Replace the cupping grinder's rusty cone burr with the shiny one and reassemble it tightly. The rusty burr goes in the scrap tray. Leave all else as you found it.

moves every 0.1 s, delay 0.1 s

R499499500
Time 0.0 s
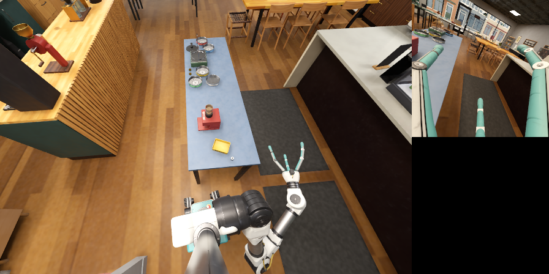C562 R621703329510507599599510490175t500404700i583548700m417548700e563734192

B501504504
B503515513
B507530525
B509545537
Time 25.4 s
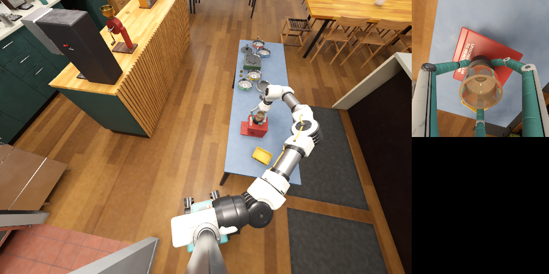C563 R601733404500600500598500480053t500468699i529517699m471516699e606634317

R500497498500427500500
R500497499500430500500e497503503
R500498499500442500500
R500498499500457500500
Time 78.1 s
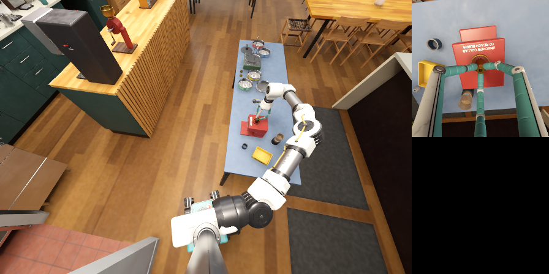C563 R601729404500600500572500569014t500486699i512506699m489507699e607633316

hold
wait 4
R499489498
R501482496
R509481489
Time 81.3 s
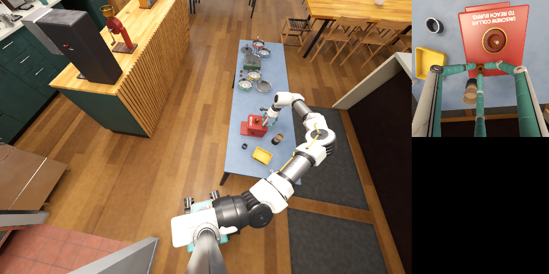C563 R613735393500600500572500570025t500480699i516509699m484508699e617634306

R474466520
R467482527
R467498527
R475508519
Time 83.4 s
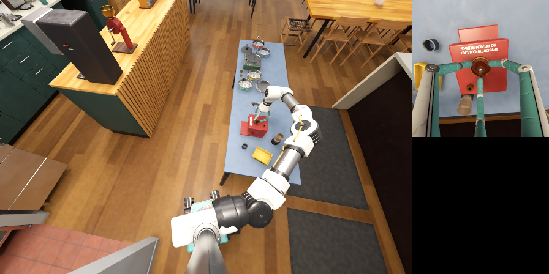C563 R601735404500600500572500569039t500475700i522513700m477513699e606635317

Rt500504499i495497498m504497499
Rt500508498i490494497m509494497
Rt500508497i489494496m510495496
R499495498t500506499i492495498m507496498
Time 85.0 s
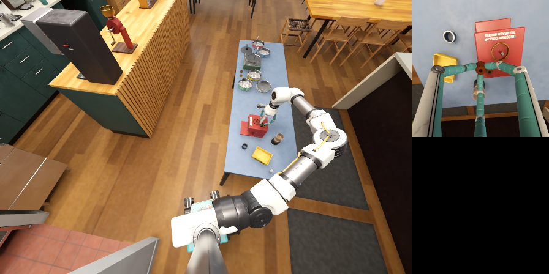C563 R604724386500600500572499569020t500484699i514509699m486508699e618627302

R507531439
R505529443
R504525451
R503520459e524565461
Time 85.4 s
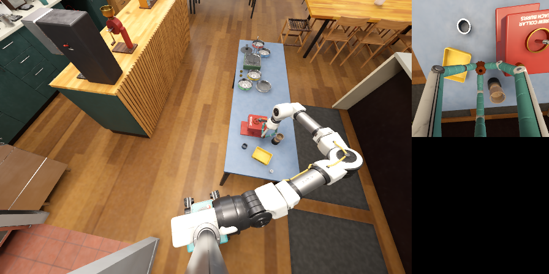C563 R607735367500600501572499569020t500484699i514509699m486508699e631637285

R501518464499499500500e518592461
R502521460e510607457
R504525454e502600451
R508527452499501499500e497575452
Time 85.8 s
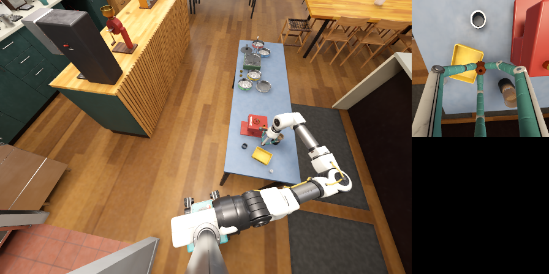C563 R607742355499600501571500570020t500484699i514509699m486508699e637664272

R508526458e495553458
R505523472m510496497e496531471
R502520485e498516482
R500514494
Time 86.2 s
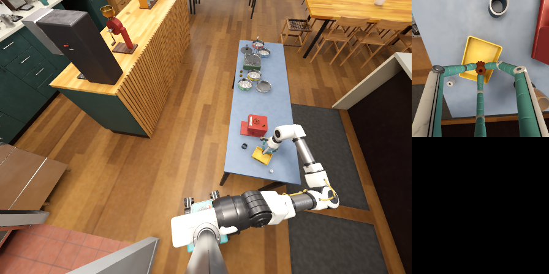C563 R610751343500600500572500569020t500484699i514509699m486508699e636685258

R499507497
hold
hold
hold
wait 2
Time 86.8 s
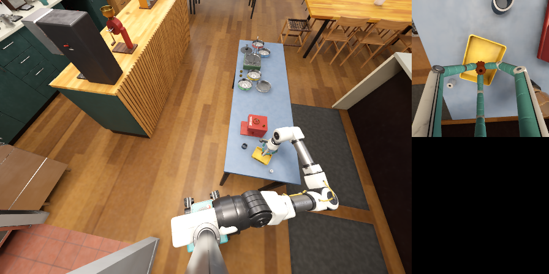C563 R610754342500600500572500569020t500484699i514509699m486508699e636687257

R499498500
R499498501501500500500
hold
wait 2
R499506498
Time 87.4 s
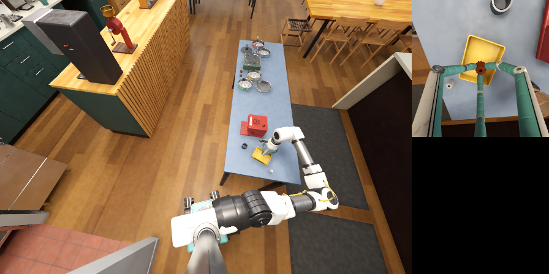C563 R610754343500600500572500569020t500484699i514509699m486508699e636687257

R499515498
R499525498
R500529499
R499525499
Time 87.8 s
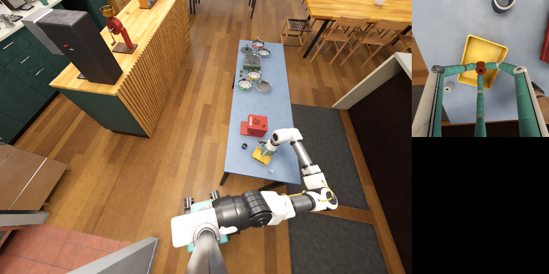C563 R610760342500600500572500569020t500484699i514509699m486508699e636688257

R499518499
R499511499
R499506499
R499503499
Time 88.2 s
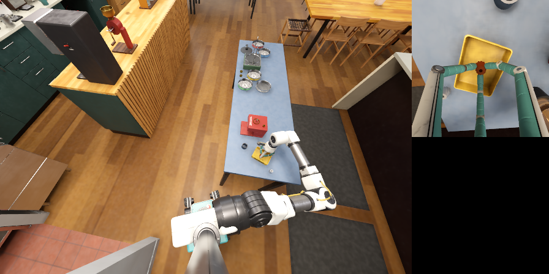C563 R610766342500600500572500569020t500484699i515509699m486508699e635689256

hold
Ri488493495m510497497
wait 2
Rt500503499i494496498m505498499
R500499499500501500500t500499500i500500501m500499500
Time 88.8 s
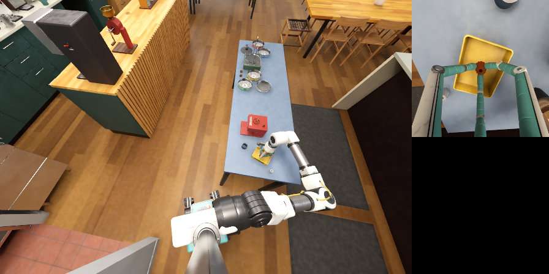C563 R610767343500600500572500569020t500484699i514509699m486508699e635689257

Ri501500500m499500500
R500498499t500499500i501501500m498501500
R499492499500501500500t500498500i501501500m498502500
R499484498500502500500t500497500i502502500m498502500
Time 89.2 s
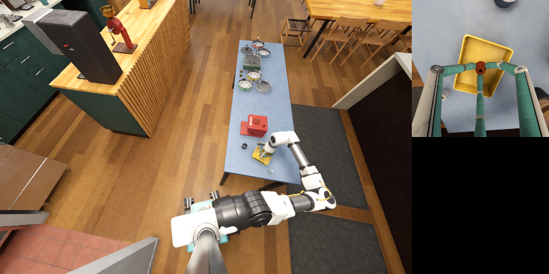C563 R610767343500600500573500569024t500482699i516509699m484509699e635689257

R500469496500504500500t500495500i505503500m496503500
R502459492500506500500t500495500m496502500
R505458484500508500500m497502501
R509467474500508500500
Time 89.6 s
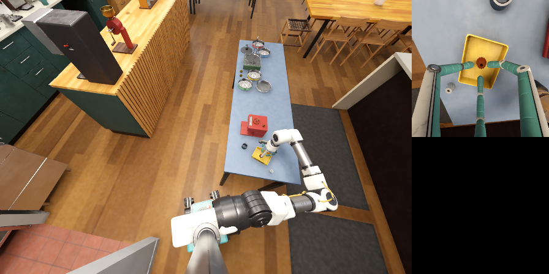C563 R610757341500600501576500565035t500476699i521512700m480512699e636688256

R515482462500508500500
R519495452500508500500e494515450
R522505444499508500500e492513442
R523510442499508499500
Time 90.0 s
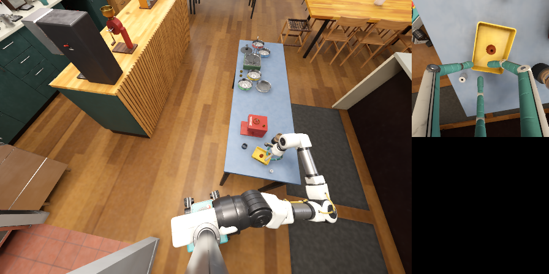C563 R615752330499600501582500558036t500475699i521513700m479512700e635693245

R520514450499507499500
R516517461499506499500
R509517476500505500500
R504516488500504500500
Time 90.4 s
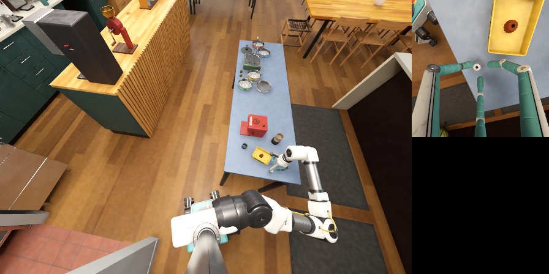C563 R622757314500600500586500551036t500475699i521513700m479512700e631696227

R500511496
hold
R499501500
hold
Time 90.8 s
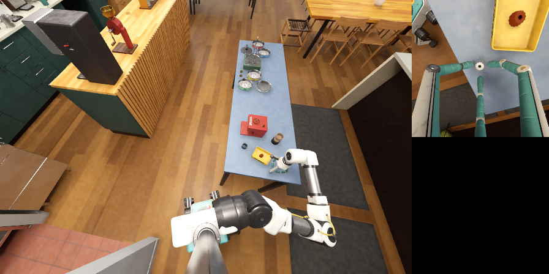C563 R623761312500600501587500549036t500475699i521513700m479512700e629698223

hold
R499512499t500495501i504502500m496502500
R499524498
R499524498
Rt500499500
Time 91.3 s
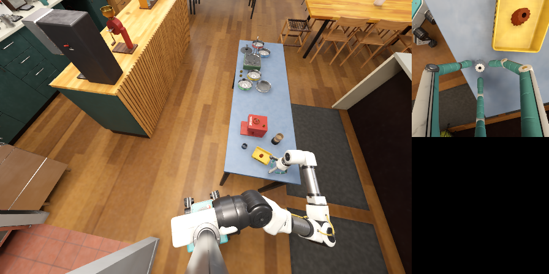C563 R623765312500600500587500549045t500471700i525514700m475514700e629699223

hold
hold
hold
Rt500507500i495497500m506497500
Rt500512500i490494500m510494500
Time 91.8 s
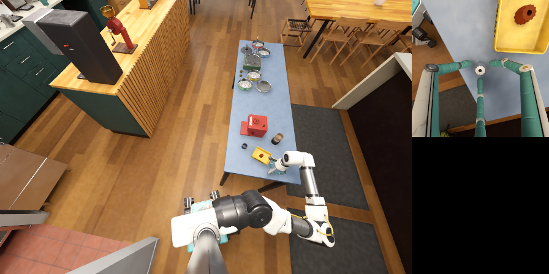C563 R623768312500600500587500549045t500471700i525515700m475514700e628699222

Rt500512500i490494500m510494500
Rt500505498i494496498m506496498
Rt500508497i490494496m511494496
Rt500509497i489494496m512493496
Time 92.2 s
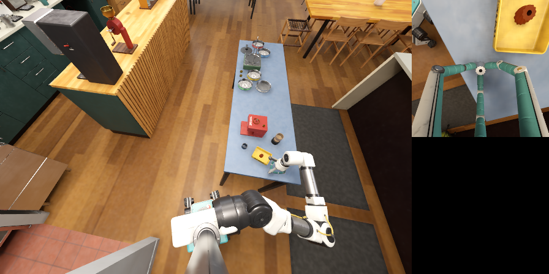C563 R623768312500600501587500549022t500482699i515509699m485508699e628699222

R499493500
R498482500
R498467503m510494496e505494508
R497455507e508491514
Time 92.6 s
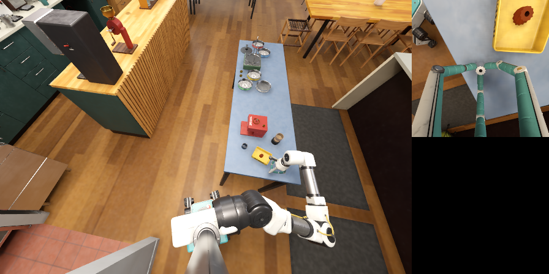C563 R623765312500600501587500549020t500484699i514508699m486508699e628699222

R495449514e511488523
R494450522e513486532
R492455530
R490462538e518470547
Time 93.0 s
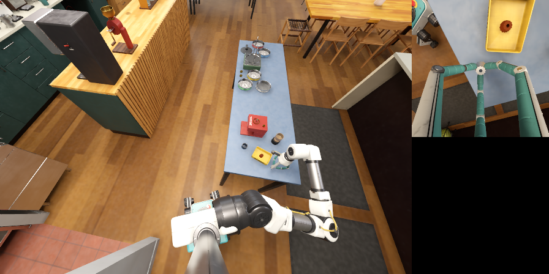C563 R621749317500600501587500549020t500484699i514508699m486508699e631696228

R488468547e520458552
R486474555
R485478559
R484480561
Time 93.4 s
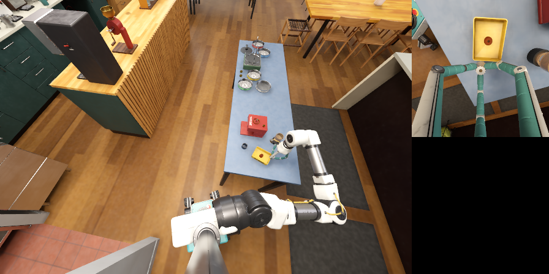C563 R618740333500600500587500549020t500484699i514508699m486508699e637684244

R484480562
R484480562
R484480562
R485479562
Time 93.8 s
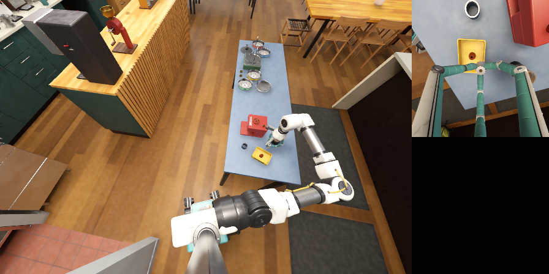C563 R612734353500600500587500549020t500484699i514508699m486508699e639667265

R485479562
R485479562
R484480562501500500500e465458560
R484480561
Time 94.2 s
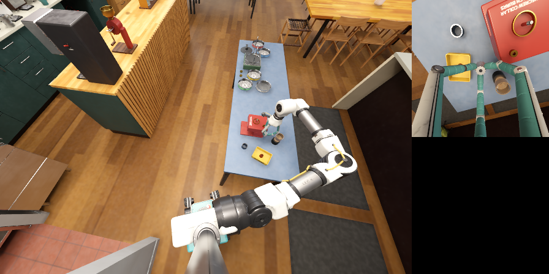C563 R608727373500600499587500549020t500484699i514508699m486508699e632645285

R484481561
R484480561e451476558
R485484556e452483551
R487491545e457490544
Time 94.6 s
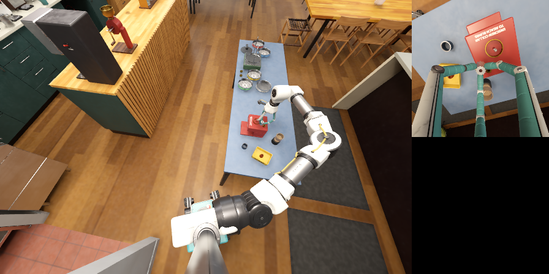C563 R603722394500600499587501549020t500484699i514508699m486508699e619635304

R491501530t500507498i489495497m511493496e470500529
R495507515
R498508505
R499505500
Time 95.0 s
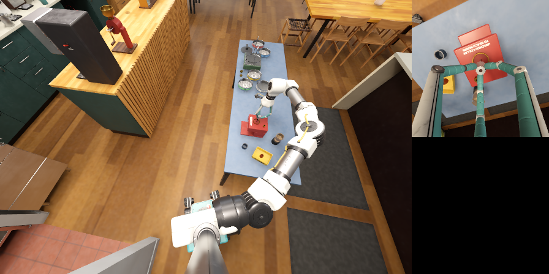C563 R601722404500600500587500549020t500484699i514508699m486508699e608632315

hold
hold
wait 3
R499498497
R500498496
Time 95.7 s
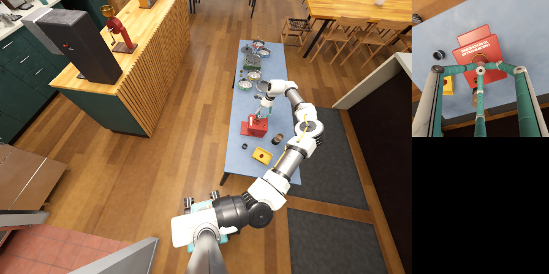C563 R601723404500600500587500549020t500484699i514508699m486508699e607633315

hold
hold
hold
hold
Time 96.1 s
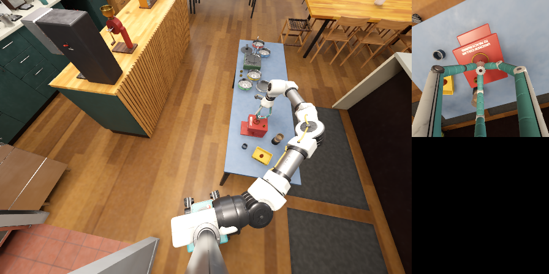C563 R601723404500600500587500549020t500484699i514508699m486508699e608632315

R498499498
R498501498
R498504498
R498505498
R498505498e495501505
R499505498
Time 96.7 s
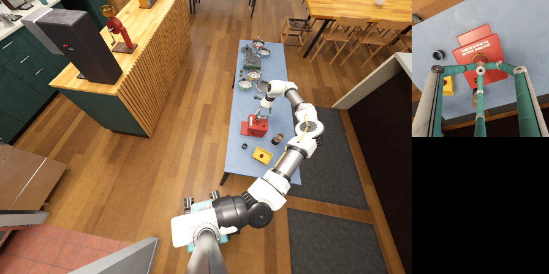C563 R601725404500600500587500549020t500484699i514508699m486508699e608633315

R499505498
R499505498
R499505498
R499505498
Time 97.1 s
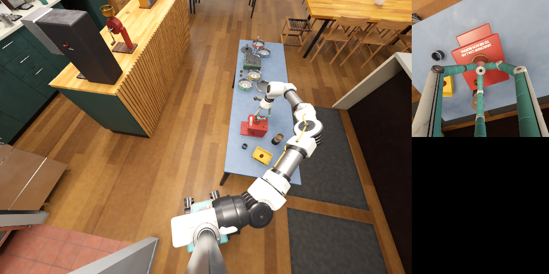C563 R601727404500600500587500549020t500484699i514508699m486508699e607632316

R499505498
R499505498
R499506498
R499505498t500506499i490494496
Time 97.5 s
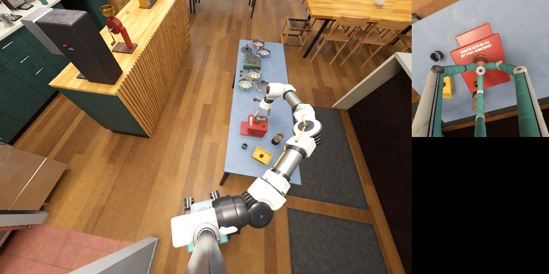C563 R601729404500600500587500549020t500484699i514508699m486508699e607633316

R499505498
R499505498
R499505498
R499505498
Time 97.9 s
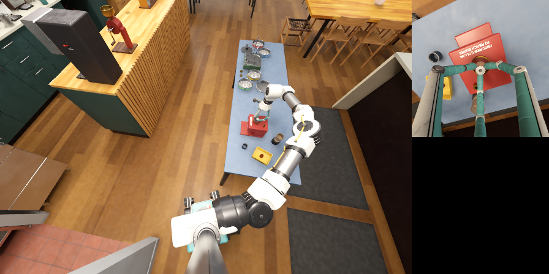C563 R601732404500600500587500549020t500484699i514508699m486508699e607634316

R499505498e495503506
R499505498e494501506
R499505498
R499505498
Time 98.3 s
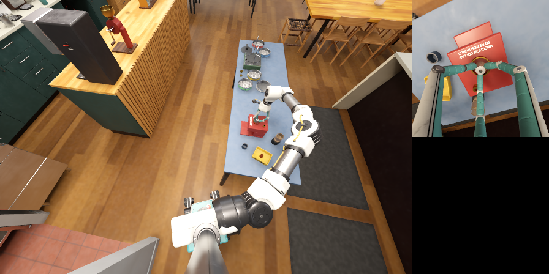C563 R601734404500600500587500549020t500483699i514508699m486508699e606634317

R499504498
R499498498
hold
hold
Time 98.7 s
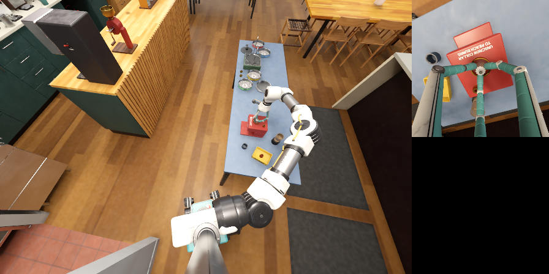C563 R601735405500600501587500549020t500484699i514508699m486508699e605634318

hold
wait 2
Rt500504499i494497498m506497498
Rt500501500i499500500m501500500
R499498498500499499500t500499500i501500500m499500500
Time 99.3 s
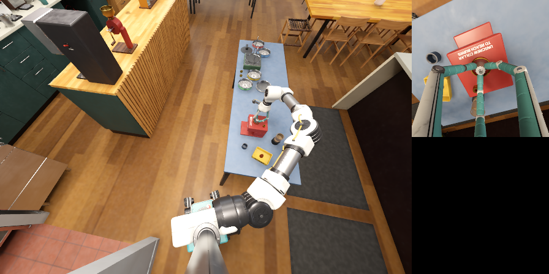C563 R601735404500600500587500549020t500483699i515508699m486508699e605634318

R499497498t500498500i501501500m499500500
R499492498500497500500t500497500i502501500m498501500
R499484498500495500500t500497500i502501500m498501500
R500468498500492500500t500492500i507504500m493504500
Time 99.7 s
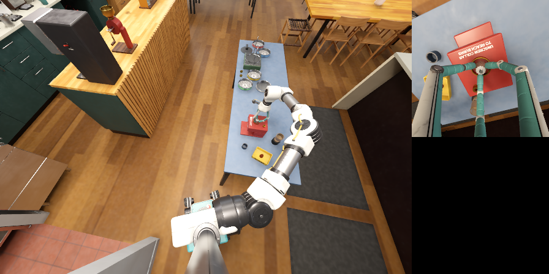C563 R601734404500600500586500551025t500480699i517509699m484509699e605633317

R502457496500489500500t500491500i508505500m492505500
R506459491500487500500m493504500
R513471485500487500500
R523492477500486500500t500499500
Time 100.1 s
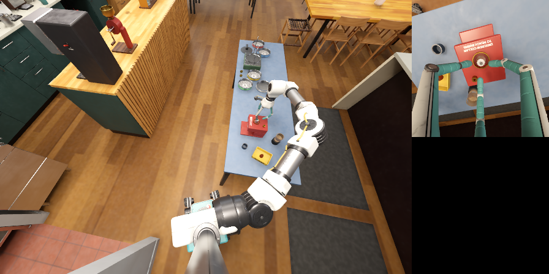C563 R602722403500600500579500561044t500471699i525514699m475514700e607629315

R530509472499486500500
R529521473499487500500
R523525478500489500500
R513523486500492500500
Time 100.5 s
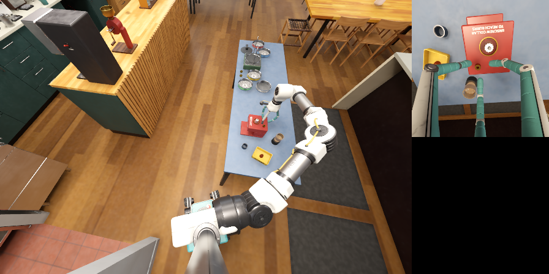C563 R611725395500600500569500572045t500471699i525514699m475514700e614629308

R505518492500494500500
R501511496
hold
hold
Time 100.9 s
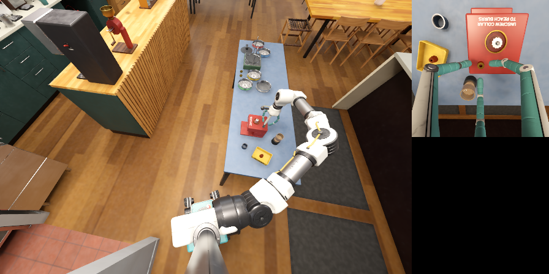C563 R613731393500600500564500577045t500471699i525514699m475514700e616632306

hold
R499510498t500503500i498499501m503499500
R499520499t500505500i497498501m505498500
R499521498t500505500i496498500
Rt500503499i496498499m504498499
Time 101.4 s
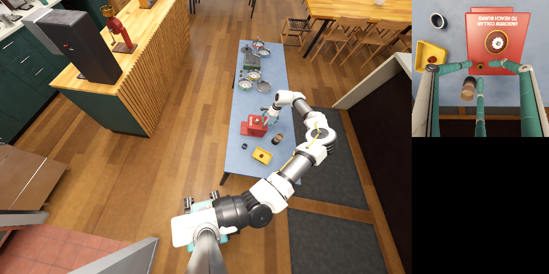C563 R614734393500600500564500577041t500474699i523514700m477513700e616633307

Rt500507498i490494497m509494497
Rt500502500i498499500m502498500
Rt500504500i495497499m505497499
Rt500497502i505503502m495503502
